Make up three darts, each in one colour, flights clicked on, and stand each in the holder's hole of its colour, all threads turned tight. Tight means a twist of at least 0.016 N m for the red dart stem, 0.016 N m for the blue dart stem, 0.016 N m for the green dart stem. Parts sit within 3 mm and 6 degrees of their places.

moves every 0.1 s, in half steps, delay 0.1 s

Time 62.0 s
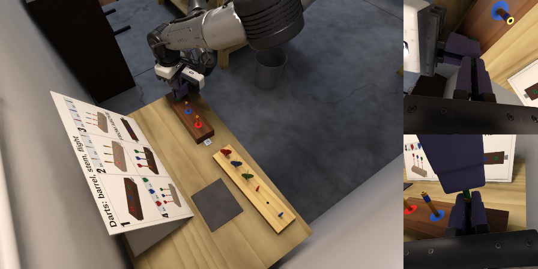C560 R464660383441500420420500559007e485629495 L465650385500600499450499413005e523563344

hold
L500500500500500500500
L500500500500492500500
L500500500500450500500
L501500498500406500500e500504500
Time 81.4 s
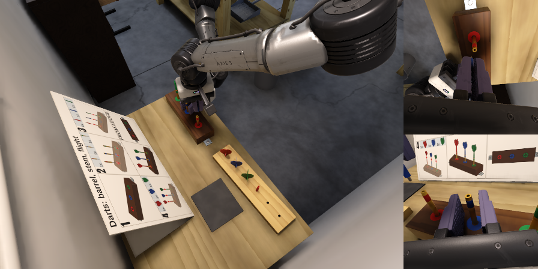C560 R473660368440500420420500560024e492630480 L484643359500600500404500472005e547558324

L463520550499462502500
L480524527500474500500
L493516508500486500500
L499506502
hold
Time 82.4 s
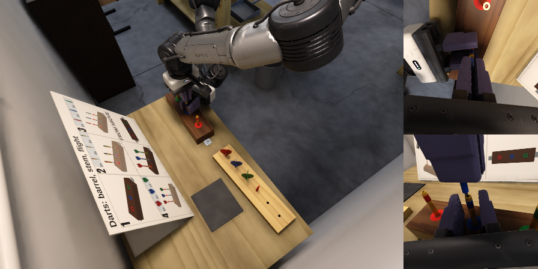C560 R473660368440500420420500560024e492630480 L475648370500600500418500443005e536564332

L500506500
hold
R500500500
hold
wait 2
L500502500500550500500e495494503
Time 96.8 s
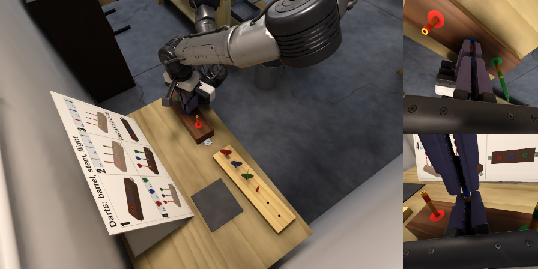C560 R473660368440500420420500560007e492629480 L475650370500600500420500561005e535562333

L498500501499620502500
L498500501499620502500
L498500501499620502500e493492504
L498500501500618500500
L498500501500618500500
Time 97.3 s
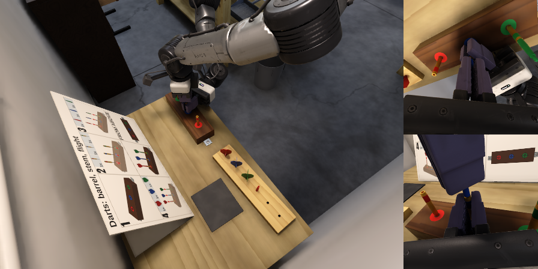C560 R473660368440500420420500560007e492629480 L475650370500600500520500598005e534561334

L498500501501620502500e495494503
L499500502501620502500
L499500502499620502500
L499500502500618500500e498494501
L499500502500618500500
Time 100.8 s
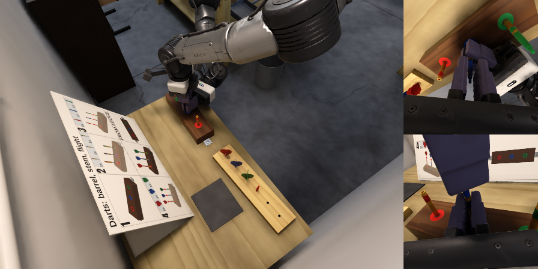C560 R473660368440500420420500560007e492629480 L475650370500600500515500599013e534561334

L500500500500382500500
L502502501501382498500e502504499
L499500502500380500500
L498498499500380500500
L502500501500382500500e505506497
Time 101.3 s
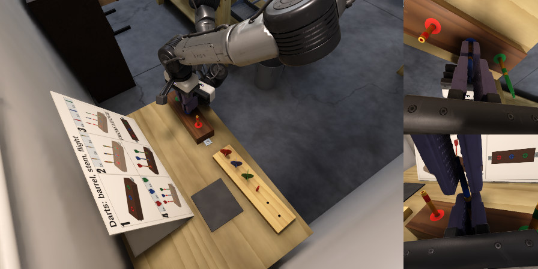C560 R473660368440500420420500560007e492630480 L474650370500600500417500556013e534562333

L500500500500382500500
L500500500500380500500e502504499
L500502500500388500487
L500500500500430500500
hold
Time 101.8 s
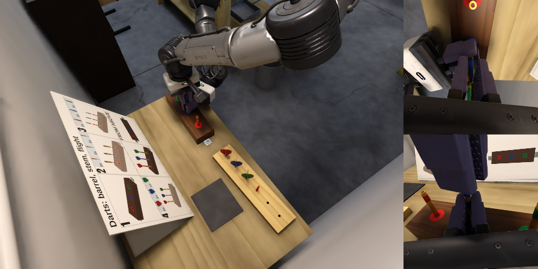C560 R473660368440500420420500560007e492630480 L475650370500600500412500452013e536564333

hold
hold
L500500500500500500500
hold
hold
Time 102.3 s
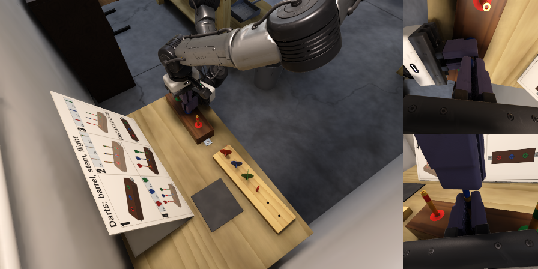C560 R473660368440500420420500560007e492630480 L475650370500600500418500443005e536565333

L500500500500550500500
L500500500500600500500e495492503
L500500500500618500500
L500500500500618500500e495492503
L500500500499618502500
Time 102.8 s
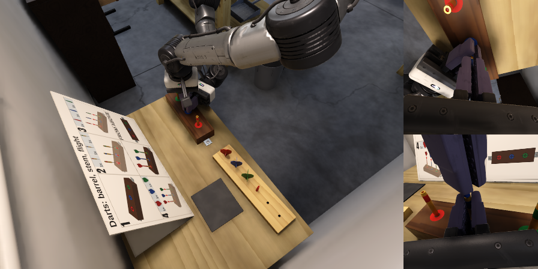C560 R473660368440500420420500560007e492629480 L475650370500600500400500509005e535564333

L498500499499618502500e493488502
L498500499500620500500
L498500501500620500500
L498500501500618500500e494494505
L498500501500618500500
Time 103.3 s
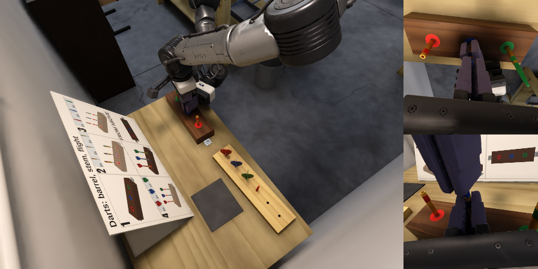C560 R473660368440500420420500560007e492630481 L475650370500600500455500589004e535562333

L498500501499620502500e495490503
L498500501501620502500
L498500501500620500500e498494501
L498500501500618500500
L499500502500618500500e498492501
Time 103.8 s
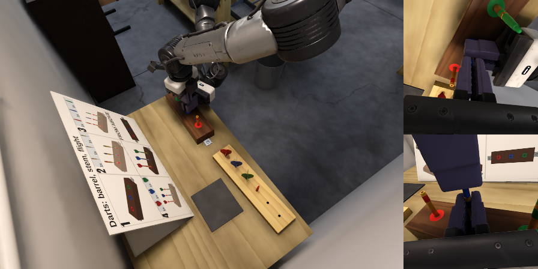C560 R473660368440500420420501560007e492630481 L475650370500600500569500572005e534560334

L499500502501620502500
L499500502499620502500e498492501
L499500502500620500500
L499500502500618500500e492494506
L499500502500618500500
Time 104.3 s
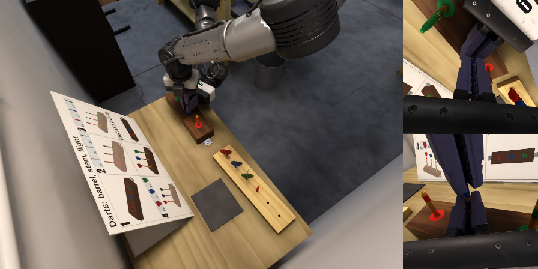C560 R473660368440500420420500560007e492630481 L475650370500600500595500469005e533559334

L499500502500620500500
L499500502500620500500e498498501
L499500502502618501500
L499500502502620501500e500494500
L499500502499620502500
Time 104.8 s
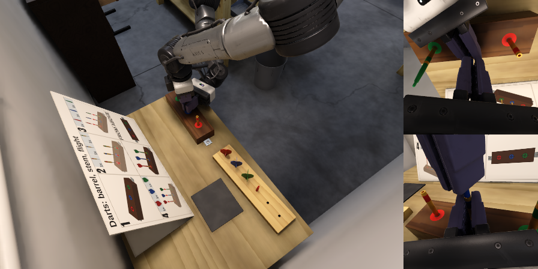C560 R473660368440500420420500560007e492630480 L475650370500600500525500403005e532558335

L499500502499610502510e500494500
L500500500500568500508
L500500500500526500500
hold
L501500498500492500500
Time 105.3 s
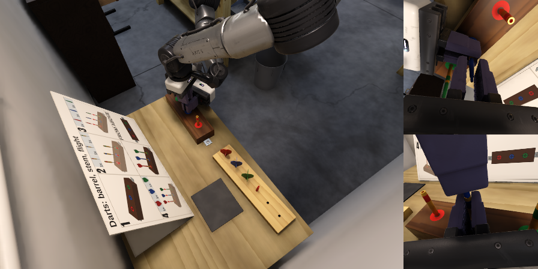C560 R473660368440500420420500560007e492629480 L475650370500600500451500413015e532557335

L501500498500450500500
L500500500500408500500e500500500
L500500500500388500500
L500500500500386500500e500502500
L500500500500384500500
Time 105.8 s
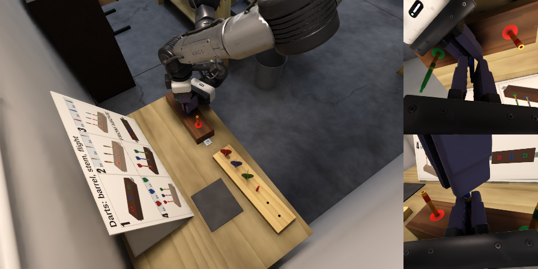C560 R473660368440500420420500560007e492629480 L475650370500600500517500401013e532558335

L499498502500384500500e500502500
L500500500500384500500
L500502500500386500500e500502500
L500502500500386500500
L500500500500384500500e500502500
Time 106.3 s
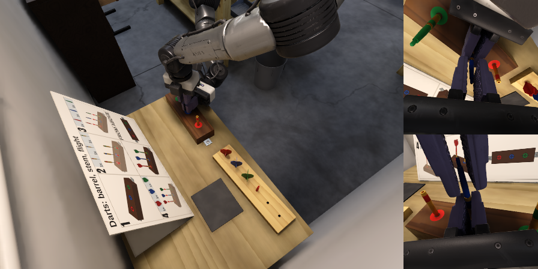C560 R473660368440500420420500560007e492629480 L475650370500600500591500458013e533559335

L502500499501384498500
L500498500500386500500
L500500500500386500500e500502500
L500500500500386500500
L500500500500384500500
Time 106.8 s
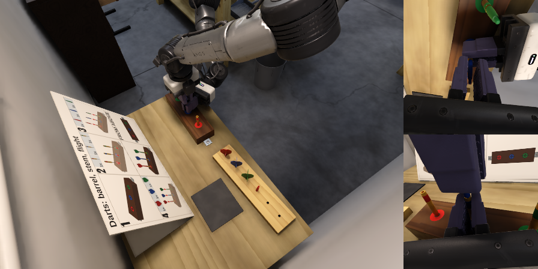C560 R473660368440500420420500560007e492629480 L475650370500600500573500569013e533560334

L500500500500384500500e502506499
L500500500500386500500
L500500500500386500500e502504499
L500500500500384500500
L500500500500384500500e502504499
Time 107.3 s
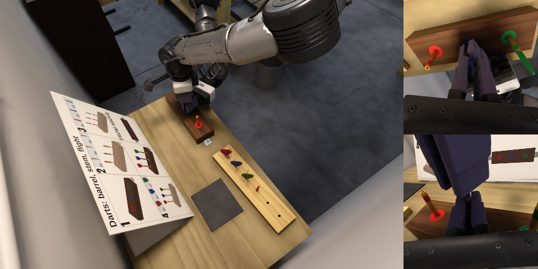C560 R473660368440500420420500560007e492629480 L475650370500600500484500599013e534561334

L500502500500386500500
L500500500500394500487e502504499
L500500500500432500500
hold
hold
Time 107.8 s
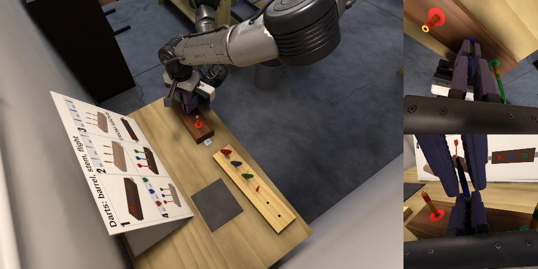C560 R473660368440500420420500560007e492629480 L475650370500600500410500544010e535562333

hold
hold
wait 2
L498500499502550501500
L498500499502598501500e498494501
L498500499499616502500
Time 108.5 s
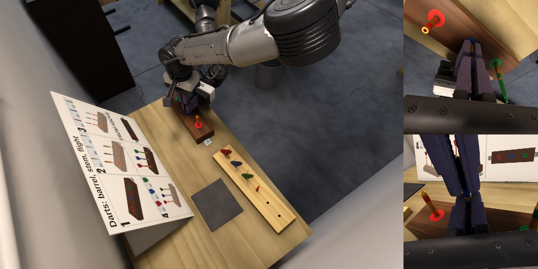C560 R473660368440500420420500560007e492629480 L475650370500600500418500557005e535563333

L498500501499620502500
L498500501500620500500e495492503
L498500501500620500500
L498500501502620501500e495492503
L498500501501620502500
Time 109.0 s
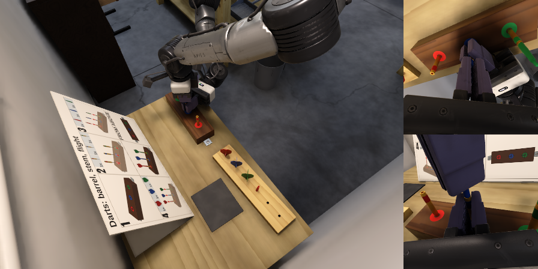C560 R473660368440500420420501560007e492630480 L475650370501600500513500599005e534561334

L499500502499620502500
L499500502499620502500e495492503
L499500502500620500500
L499500502500620500500
L500500500500620500500e498496501
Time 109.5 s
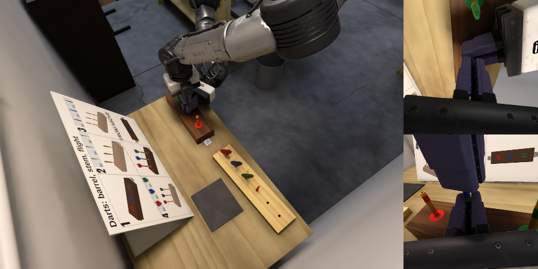C560 R473660368440500420420500560007e492630480 L475650370500600500595500531005e533559334

L500500500500620500500
L498500499500618500500e494492505
L498500499500618500500
L498500499501620502500
L499500502501620502500e501498498
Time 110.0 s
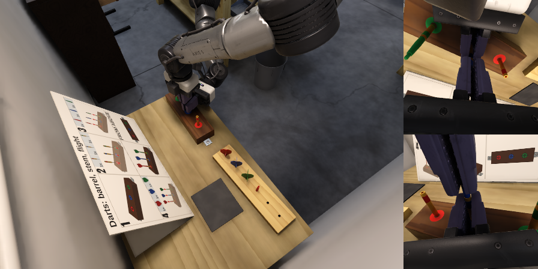C560 R473660368440500420420500560007e492629480 L475650370501600500570499429005e532558335

L499500502500620500500
R500500500502498501517 L499500502500612500516e498494501
L499500502502570501500
L499500502500526500500
R501500498500500500500
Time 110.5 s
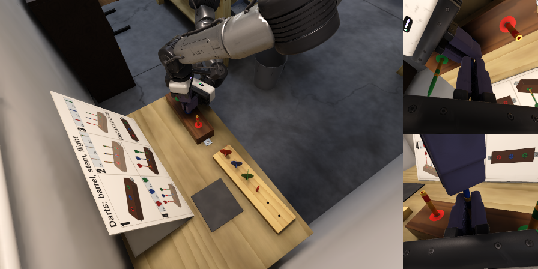C560 R473660368440500420420500560007e492630481 L475650370500600500481500402005e532557335

hold
R500500500
hold
hold
R512500516 L500482500
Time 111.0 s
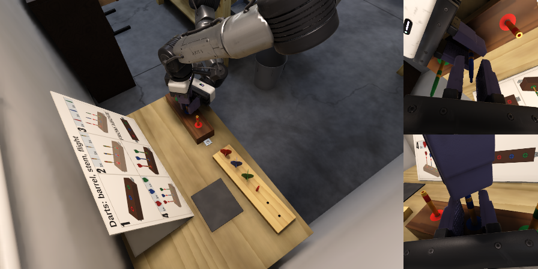C560 R473660368440500420420500560024e492630480 L475650370500600500479500402021e532557335

R525500528 L501460496500494500500
R540502514 L510442486502466501500
R547500482 L523436469500436500500e536454471
R546498449 L540454443500416500500e553460461
R534500435500498500500 L552480430500408500500e565480456
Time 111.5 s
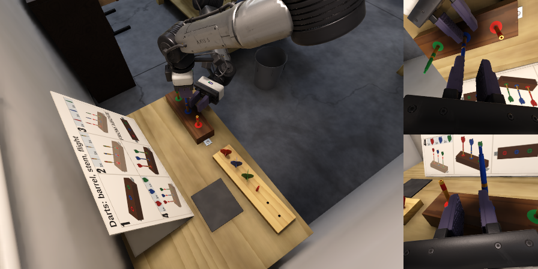C560 R481660370440500420420500560024e495632482 L477639367500600500504500400021e537550331

R513500439 L560504424501406498500e571494458
R497500451e513486448 L558512423501404498500e579520458
R486502463e506482456 L557520425500404500500e582532461
R486498471 L558524423500404500500e571520471
R489502486 L557528425501404498500
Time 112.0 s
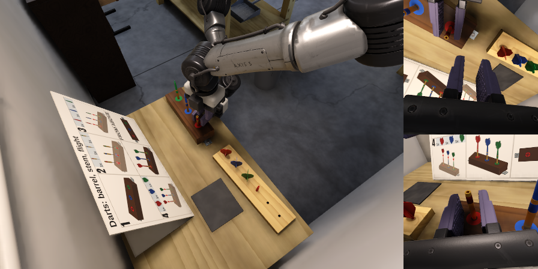C560 R483660354441500419419500559024e501628467 L494640345500600500585500448021e557551319

L557528427501406498500
L557530427500406500500
L555530424498406499500e558514488
L555530424498404499500e553510490
L555530426500404500500e552510492
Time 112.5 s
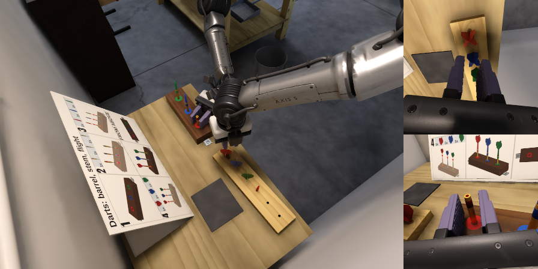C560 R483660353441500419419500559024e501627465 L509647324500600500594500534021e574555314

L557530427500404500500e552516494
L557528427500406500500e543512496
L554528430500410500500
L548528435500418500500
L537526452500438500500
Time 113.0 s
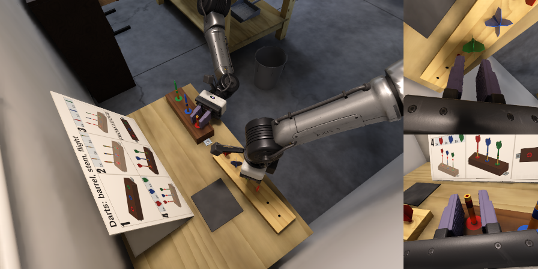C560 R483660353441500419419500559024e501627465 L524655305500600501533500594021e587558313

L523520471500458500500
L508510488498480499500
L501504496498494499500
hold
hold
L498518501
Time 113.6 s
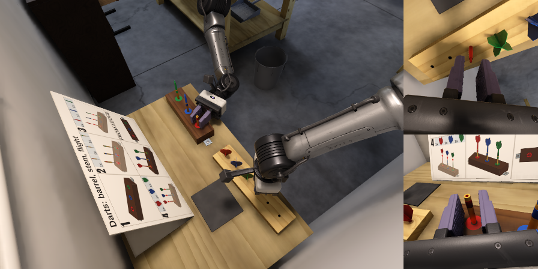C560 R482660353441500419419500559024e501627465 L528659299500600500507500600021e590561313

L494534500501500498500
L496540501
L498532499
L500518500
L500506500
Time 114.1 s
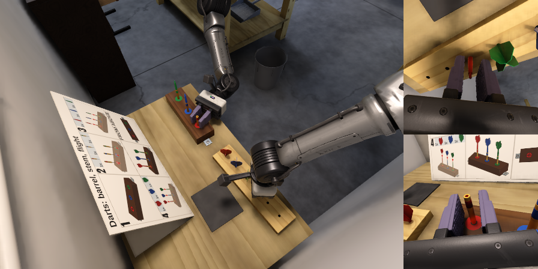C560 R482660353441500419419500559024e501627465 L527667299501600500507500600021e586565314

hold
L500500500500500500480
hold
hold
hold
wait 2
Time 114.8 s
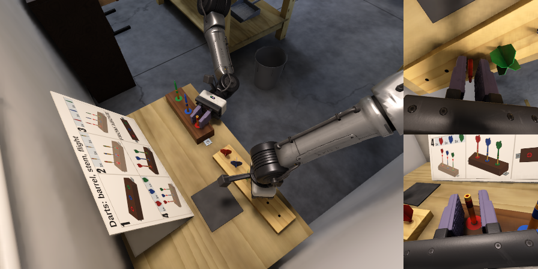C560 R483660353441500419419500559024e501627465 L527667299501600500507500600012e585566314

hold
hold
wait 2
L500482500e507486498
L499462502500496500500e512474495
L493440508500470500500e516464494
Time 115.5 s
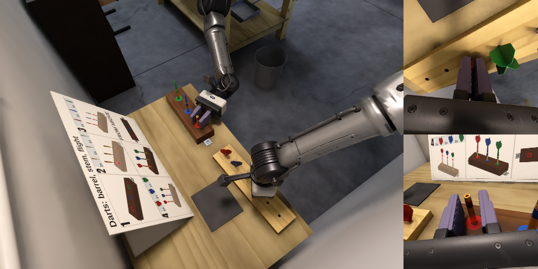C560 R482660353441500419419500559024e501627465 L527666299500600500507500600005e586565313

L483430522500444500500
L470434539500432500500
L460446553500428500500
L451458561501426498500e473484500
L448466564501426498500e462482501
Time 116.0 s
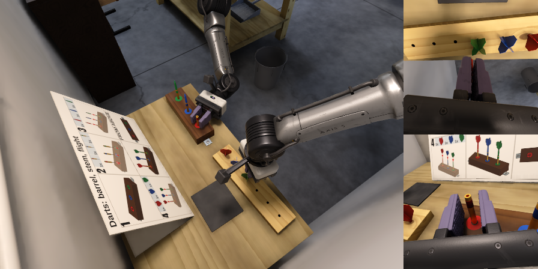C560 R483660353441500419419500559024e501627465 L521649307500600500459500591005e588557312

L448474566500426500500e455486504
L449480568500426500500
L446482570502426501500
L446486572500424500500
L443488573500424500500e435498515
